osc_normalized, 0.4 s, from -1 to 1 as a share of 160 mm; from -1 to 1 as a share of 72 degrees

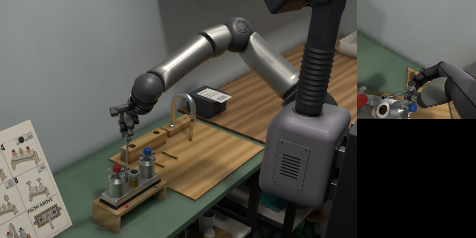R 493 53 232, 0 -1 -100, 80 -60 0, 8, tips 13 30 105, 20 50 105, 6 50 105, -8 36 48. Base. Camera -210 1127 928, 41 -79 -45, -87 -49 7

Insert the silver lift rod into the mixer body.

[-0.001, -0.001, -0.069, 0.000, 0.000, 0.000, 1.00, 0.000, 0.000, 0.000, 0.004, 0.006, 0.006, 0.000, 0.000, 0.000, 0.000, 0.000, 0.000, 0.000, 0.000, 0.000]
